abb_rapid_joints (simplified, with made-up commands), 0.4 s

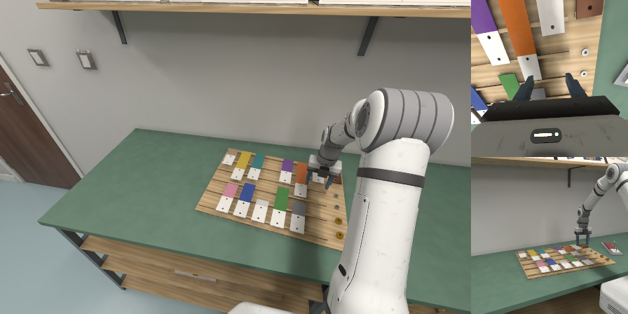R joints 5 34 98 0 47 5, 611 -48 88, 0 0 -100, -17 -99 0, 65. Torso joints 507. Base. Camera 7 167 698, 75 15 -65, 19 -98 0
MoveAbsJ [5.0,34.4,98.5,0.1,47.3,4.8], v10, fine, tool0;
g_MoveTo 64.8;
Set_torso [507.1];
Set_base [0.0,0.0,0.0];

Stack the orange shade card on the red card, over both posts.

MoveAbsJ [0.0,38.8,96.5,0.5,44.8,6.1], v200, fine, tool0;
